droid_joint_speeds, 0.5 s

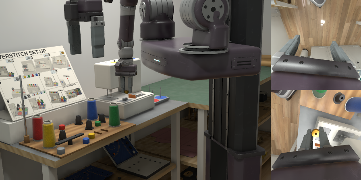R joints 86 35 54 73 3 18 30, 91 -555 149, 1 0 -100, 88 -47 1, 23. L joints -1 13 -2 125 0 44 25, 374 180 433, 0 0 -100, -40 92 0, 94. Torso joints 940. Base. Camera 499 1075 537, -26 -94 -23, -96 27 -3

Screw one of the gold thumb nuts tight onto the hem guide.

[0.40, 0.55, -0.43, -0.58, 0.07, 0.42, 0.22, 0.84, 0.00, 0.00, 0.00, 0.00, 0.00, 0.00, 0.00, 0.00, 0.000, 0.000, 0.000, 0.000]
